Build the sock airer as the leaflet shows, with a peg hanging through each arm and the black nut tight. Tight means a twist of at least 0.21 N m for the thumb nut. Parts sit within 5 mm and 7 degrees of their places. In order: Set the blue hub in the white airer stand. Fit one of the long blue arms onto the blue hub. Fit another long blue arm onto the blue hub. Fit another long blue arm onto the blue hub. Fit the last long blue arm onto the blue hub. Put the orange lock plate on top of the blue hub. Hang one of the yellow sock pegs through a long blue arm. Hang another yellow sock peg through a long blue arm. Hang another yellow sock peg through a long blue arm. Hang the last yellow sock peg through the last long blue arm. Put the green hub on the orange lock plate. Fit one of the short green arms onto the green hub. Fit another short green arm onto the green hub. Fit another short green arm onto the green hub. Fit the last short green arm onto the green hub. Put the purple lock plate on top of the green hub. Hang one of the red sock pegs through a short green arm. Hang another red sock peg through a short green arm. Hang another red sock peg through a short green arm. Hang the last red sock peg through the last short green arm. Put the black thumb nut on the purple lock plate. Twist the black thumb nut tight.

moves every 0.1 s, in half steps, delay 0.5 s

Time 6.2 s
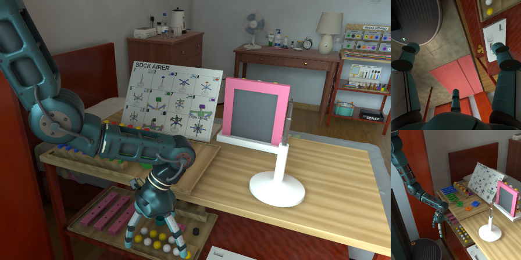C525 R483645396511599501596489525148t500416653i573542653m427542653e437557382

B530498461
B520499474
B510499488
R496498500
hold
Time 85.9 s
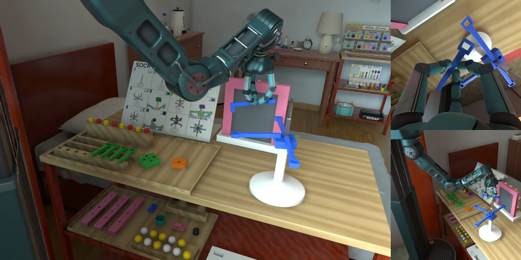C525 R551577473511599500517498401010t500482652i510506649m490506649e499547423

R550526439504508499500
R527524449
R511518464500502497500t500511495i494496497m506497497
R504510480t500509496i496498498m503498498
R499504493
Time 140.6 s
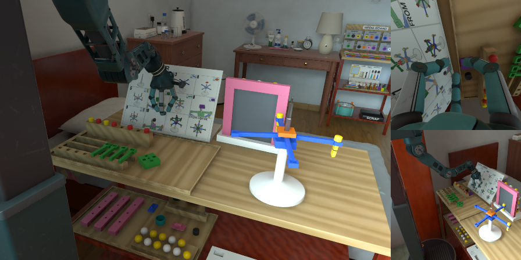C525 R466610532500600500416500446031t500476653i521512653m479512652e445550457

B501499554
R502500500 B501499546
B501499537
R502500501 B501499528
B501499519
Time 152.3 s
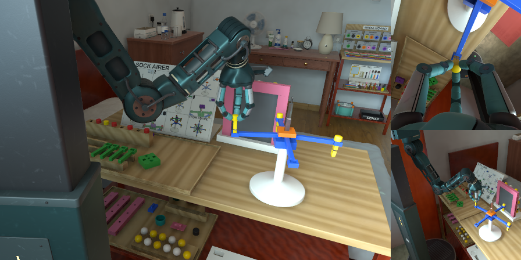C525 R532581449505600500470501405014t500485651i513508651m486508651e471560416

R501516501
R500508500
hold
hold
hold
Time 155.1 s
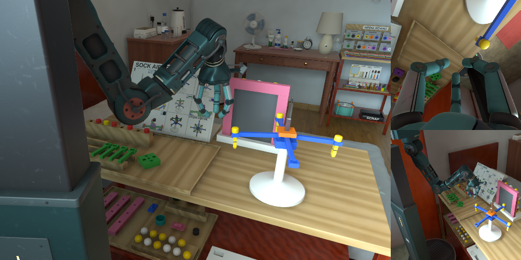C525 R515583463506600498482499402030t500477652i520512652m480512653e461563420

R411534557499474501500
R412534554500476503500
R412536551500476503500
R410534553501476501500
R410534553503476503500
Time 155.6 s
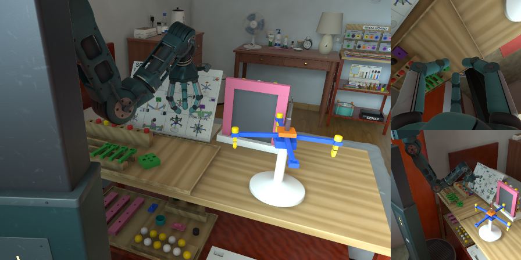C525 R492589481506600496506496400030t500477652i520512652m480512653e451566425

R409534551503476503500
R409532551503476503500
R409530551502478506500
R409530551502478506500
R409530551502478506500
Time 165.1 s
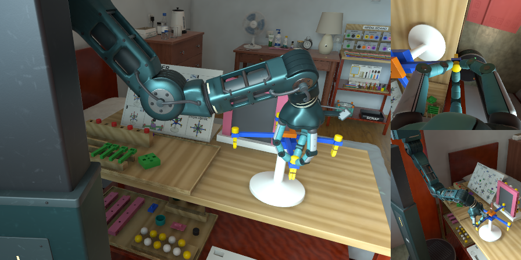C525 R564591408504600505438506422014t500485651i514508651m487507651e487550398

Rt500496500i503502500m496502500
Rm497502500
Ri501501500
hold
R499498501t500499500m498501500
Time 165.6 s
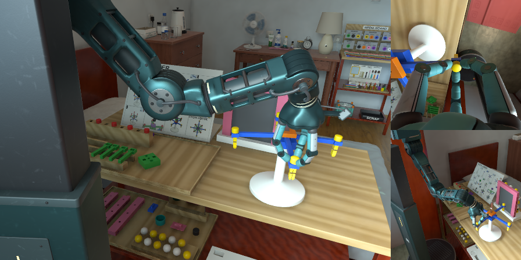C525 R564591408504600505438506422019t500482652i516509652m485508652e487550398

R499484501t500498500i501501500
R494470502500498500500
R470460521500494500500m499501501
R438462541500490497500
R413480556500480497500
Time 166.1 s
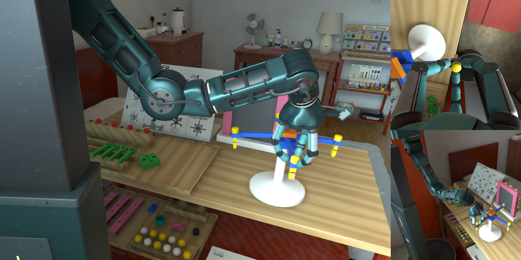C525 R564591408504600505438506422026t500479652i519511652m482510652e487550398

R398498560500468497500
R394514561499460496500
R394524559499456496500
R395530556500452497500
R395536553500450497500
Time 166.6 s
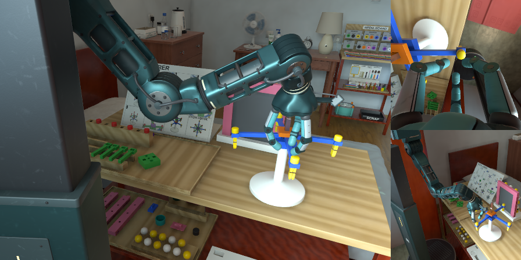C525 R560584411504600505440507420030t500477652i520512652m480512652e483553400

R396540552500450497500
R396544552499448499500
R398548550497446500500
R399550549497446500500
R402554549497446500500
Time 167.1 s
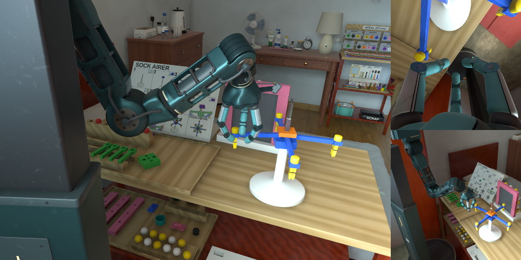C525 R530587428508600506474508404030t500477652i520512652m480512653e464564405

R403556551496444501500
R406556551496442504500
R409556554496440504500
R409558557494440502500
R411558557493440504500
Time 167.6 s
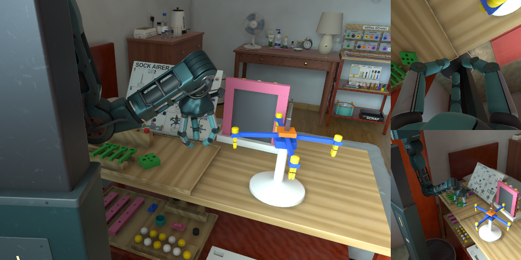C525 R502599442507599507522506403030t500477652i520512652m480512653e444570407

R417554557494446502500
R426548555497458503500
R439540546497474503500
R455528537499486501500
R473518524501494501500
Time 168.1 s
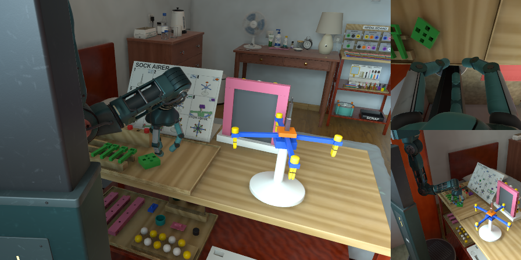C525 R477614456502600504569502428030t500477652i520512652m480512653e434571405

R485510513501498501500
hold
R500500503
hold
R500500500
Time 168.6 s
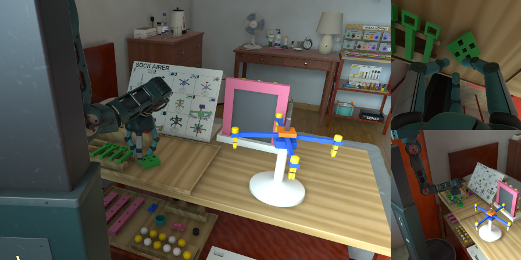C525 R458626469500600500590500455030t500477652i520512652m480512653e435570408

hold
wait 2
Rt500505502i505503500m504498501
Ri509505503
Rt500505501i509505502
Rt500508499i509505502m505497500
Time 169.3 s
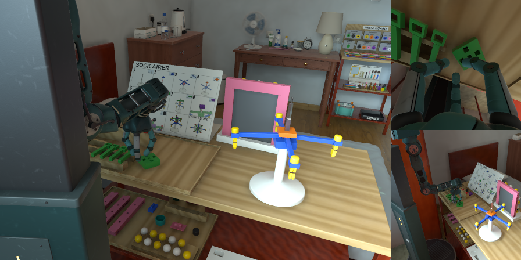C525 R456627471500600500590500456030t500477652i520512652m480512653e435570409

Ri510505502m505497499
Rt500504499i510506502m506497499
Ri510506501
Ri510506501
Ri510506500
Ri510506500
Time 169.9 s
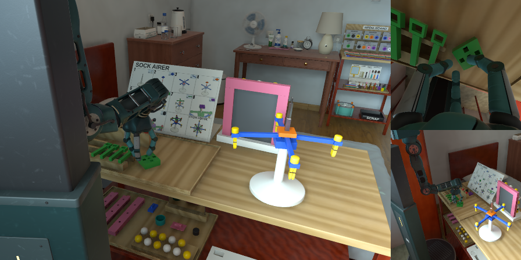C525 R456627471500600500590500456029t500484653i530517654m484509654e435570409

Ri510506499
Ri510506499
R500504500i513507498
R500516500i513507497
R500528497i510506497
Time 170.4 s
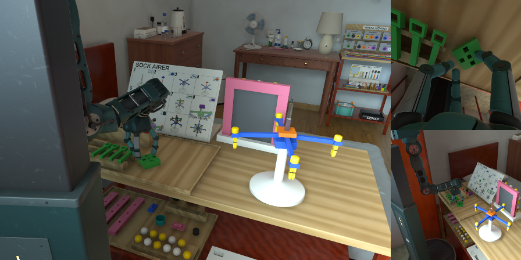C525 R456627471500600500590500456035t500488652i546527657m489506653e435570409

R501530499
R501526499
R504516502
R504508502
R503502503
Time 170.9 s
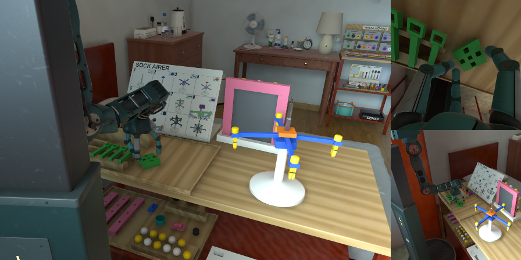C525 R456629471500600500590500456047t500488652i562536655m490506653e435570409

hold
hold
hold
Rt500502500i491495502m502499500
Ri487493503
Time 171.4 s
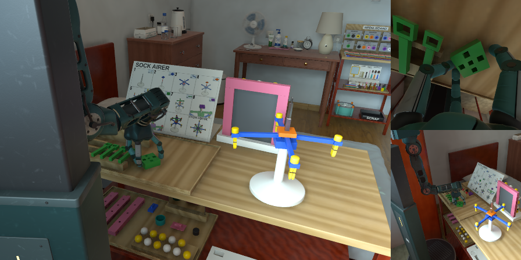C525 R457635471500600500590500456051t500488652i568539653m490506653e435570409

Ri487493503
Ri490494501
Ri489494501
Rt500501500i488493501m501499499
Rt500502499
Rm502499498
Rt500503499
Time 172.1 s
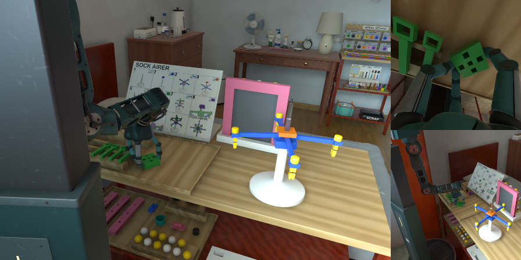C525 R457635471500600500590500456042t500489653i557533655m491505653e435570409

Rt500503499m503498498
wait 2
R503480500
R511458501501502501500
R544436504501510501500
R579422508500520500500
R600420510500534500500
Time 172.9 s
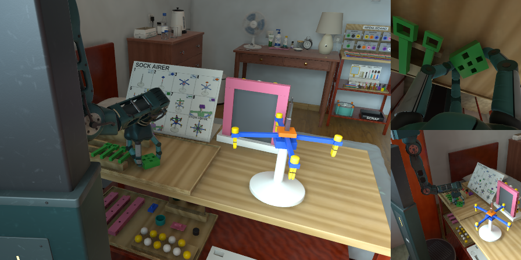C525 R457635471500600500590500456041t500490653i557533655m491505652e435570409

R606426508500546500500
R607426504500550500500
R606426502500550500500
R605426501500550500500
R605426498500550500500
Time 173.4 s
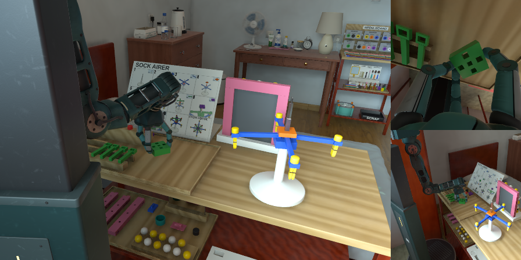C525 R469620472499600501585501447041t500490653i557533655m491505652e439570412

R605424495500550500500
R603422492500550500500
R600420486500548500500
R597418483499546499500
R594416476499546499500
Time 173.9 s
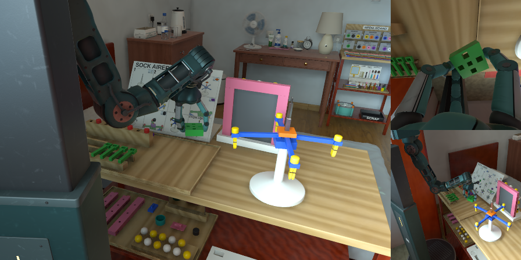C525 R497600473499600502552502415041t500490653i557533655m491505652e454566420

R590416469499546499500
R585414457499546499500
R577416445497544500500
R569428433497540500500
R564444430497532500500
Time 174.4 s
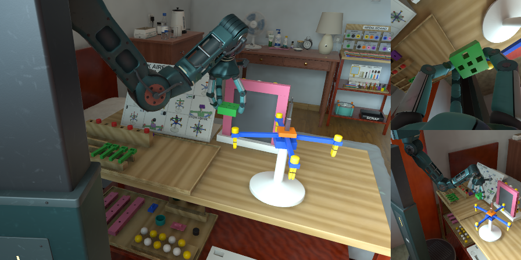C525 R525578469499600502509502400041t500490653i557533655m491505652e474556425

R556468443499520499500
R551490461499510499500
R537502478
R520504490
R509502498499500499500
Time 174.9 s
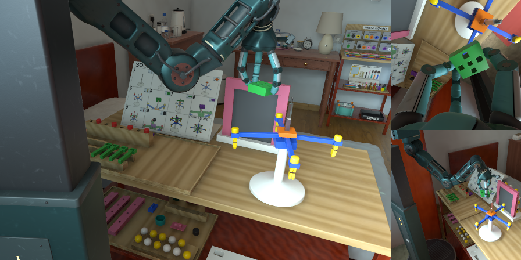C525 R546557455499600501469501405041t500490653i557533655m491505652e491543423

hold
hold
hold
R500500500
hold
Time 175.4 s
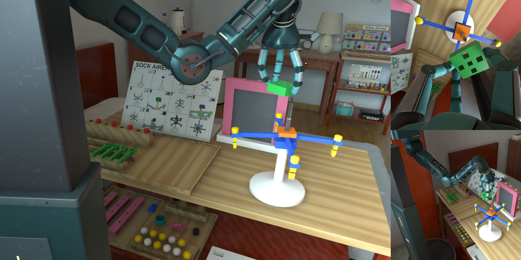C525 R556555447500600500463500407041t500490653i557533655m491505652e498537419

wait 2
R517502507501502499500
R532506512502502496500
R535510515502502496500
R529512512502502496500
R519510507
R508508503
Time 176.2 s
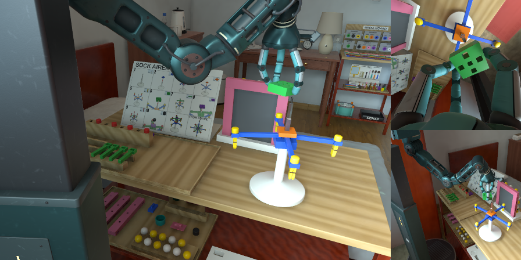C525 R556555447500600500463500407041t500490653i557533655m491505652e498537419

R501518501
R499532499
R499536499
R500530500
R500516500
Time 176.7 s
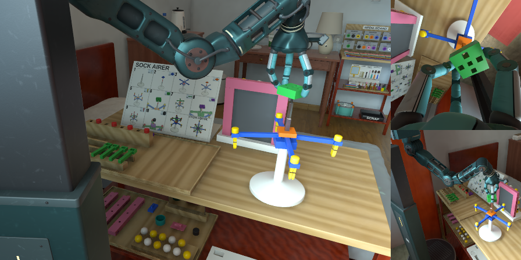C525 R564558450502600501461502408041t500490653i557533655m491505652e500534420

hold
R500500500
R500500500
R500502500
R500518500
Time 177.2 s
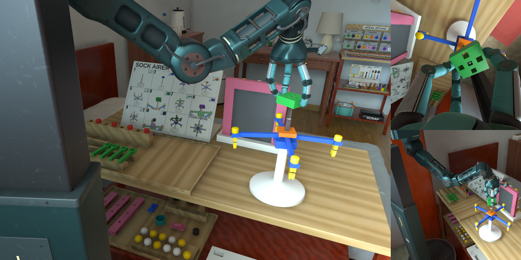C525 R564565450503600501461502408041t500490653i557533655m491505652e498537420

R500534500
R500538500
R500532500
R497524500
R499514501
hold
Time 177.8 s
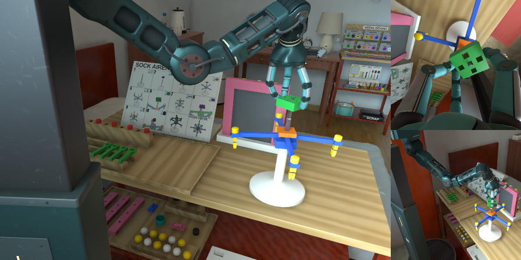C525 R564567450503600501461502408041t500490653i557533655m491505652e497538419

R500502500
hold
hold
Rt500499500i505503500m501500501
hold
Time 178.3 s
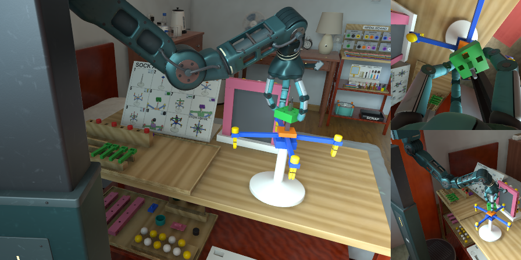C525 R564575450503600501461502408041t500490653i557533655m491505652e495540419

Ri505503500
Ri505503500
Rt500501500
Ri504502499m500500499
Ri502501500
Rm500500498
Rm500500499
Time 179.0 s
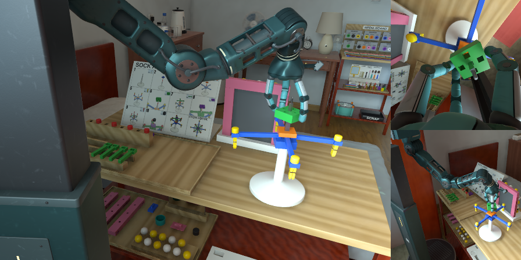C525 R564575450503600501461502408045t500489653i562536655m491505653e495540419

Rm500500501
Rm500500501
hold
Rt500500499
R497498503
R496496504
R497488503i500500499
R499476501t500500501i501500499
R499454501i502501498
R500438500
R500440500
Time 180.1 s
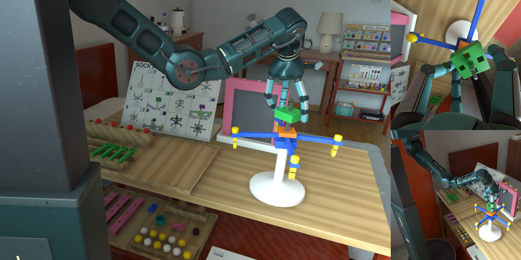C525 R564575451503600501461502408048t500490652i567538655m491505653e495540419

R500454500
R500474500i500500499
hold
hold
hold
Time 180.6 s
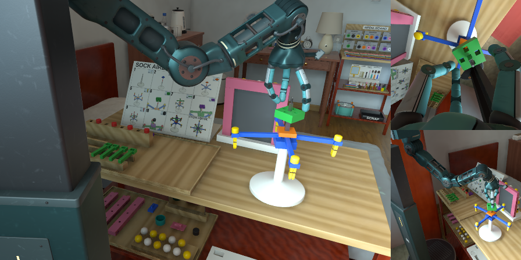C525 R563566451503600501461502408049t500490653i568539654m491505653e497538420

R478502496500498500500t500486500i495497500m488507500
R451506493501496499500i491495500
R428512491501490499500i490494500
R411518493501484499500i490494500
R402528498503476497500i490494500m499501500
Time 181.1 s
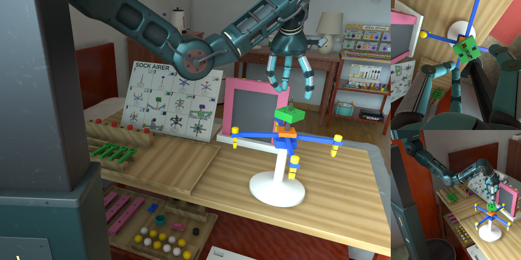C525 R563560451503600501461502408049t500490653i568539652m491505653e499535420

R399540506503468497500i490494500
R403548517503462497500i490494500
R408554525503462497500i490494500
R412556530503462497500i490494500
R414556533501462499500i490494500
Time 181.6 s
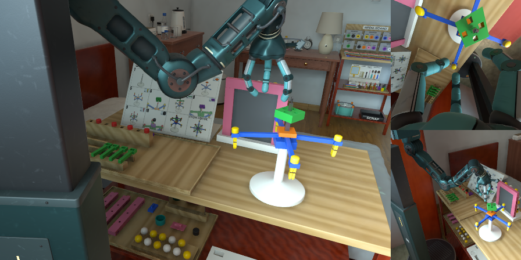C525 R547563449505600503470504405058t500476653i555532652m479512653e491545418

R417556533501462499500i490494500
R420556533501462499500i490494500
R422554532500462500500i489494500
R420550530500462500500i489494500
R418548527497462500500t500503499i498499499m503498499
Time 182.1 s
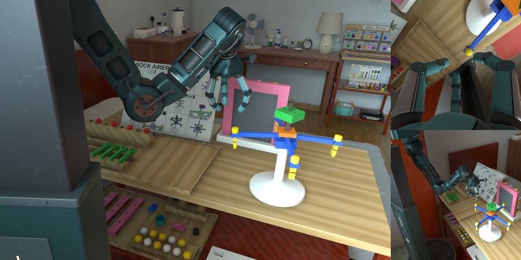C525 R522576455507599508503507400046t500476653i540523652m479512653e471560417

R418546525497462500500t500508497i494496497m510494496
R418544522499462501500t500499500i496498500m499500500
R418542519497464503500t500497501
R420542518496464501500
R420542515496462501500
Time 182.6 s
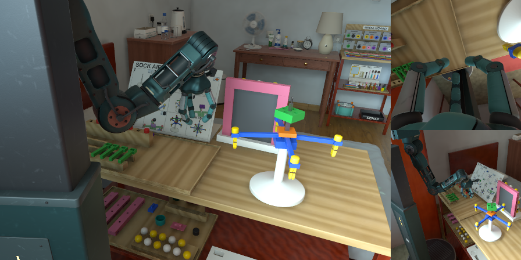C525 R500591464505599510538507408034t500476653i525514653m479512653e455567415

R421542514496462501500
R423542512494462502500
R424544511493464501500
R424546511494464500500
R427552511496468501500
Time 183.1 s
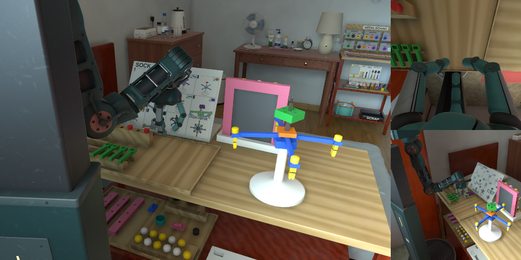C525 R480601469503600508565504424030t500477652i521512652m480511652e443569413

R431554510496474501500
R443548508499482501500
R457540506499490501500
R474526504
R487514503
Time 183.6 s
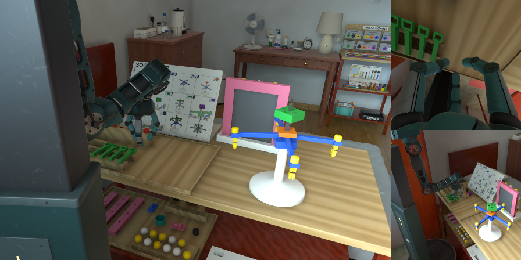C525 R459613472501600502587500451031t500476652i521512652m479512652e436570410

R494506502
hold
hold
R500500500
hold
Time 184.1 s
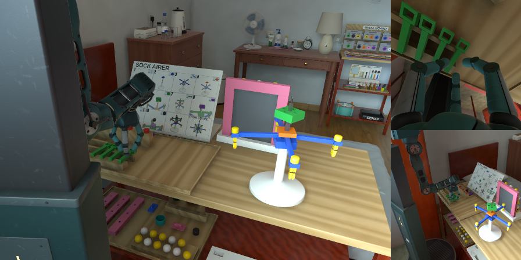C525 R445625474500600499593499464031t500476652i521512652m479512652e434570409

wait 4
R500516500t500505500i496498500m504498500
R501530499503500500500
R501528499t500505500i496498500m504498500
R500516500t500505500i496498500m504498500
R500508500i496498500m504498500
Rt500504498i495497498m505497498
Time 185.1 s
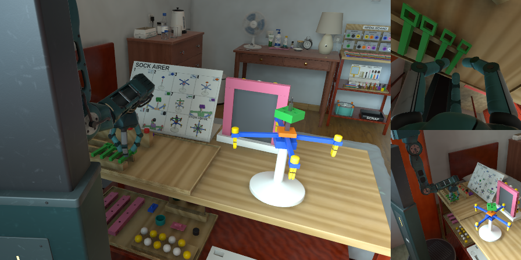C525 R445626474500600500593500464030t500477653i520512652m479512652e434570408

Rt500509495i489494494m511494494
R497504497t500513493i485491491m515492491
R499490499t500512494i487492493
R501476499i489493494m511494494
R514456501501498499500t500508496i496497498m503498498
